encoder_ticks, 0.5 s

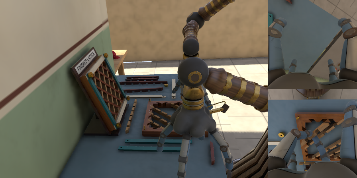R joints 36 55 -112 115 49 -88 43, 450 -9 72, 0 0 -100, 72 70 0, 6, tips 0 -13 178, 128 0 172, 0 13 178, -125 0 174. L joints 96 35 -76 112 38 -115 -24, 479 562 170, 0 0 -100, -94 34 0, 195, tips 0 110 179, 110 0 179, 0 -110 179, -110 0 179. Torso joints 509. Base. Camera 527 1216 713, 16 -89 -42, -99 -14 -9
2453,2676,774,3354,2609,1048,2536,6,0,-13,178,128,0,172,0,13,178,-125,0,174,3139,2449,1178,3318,2482,737,1780,195,0,110,179,110,0,179,0,-110,179,-110,0,179,509,0,0,2048

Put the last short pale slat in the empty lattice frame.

2453,2664,762,3343,2598,1058,2536,0,0,0,170,129,0,171,0,-7,166,-129,0,171,3140,2449,1178,3318,2482,737,1780,195,0,110,179,110,0,179,0,-110,179,-110,0,179,509,0,0,2048
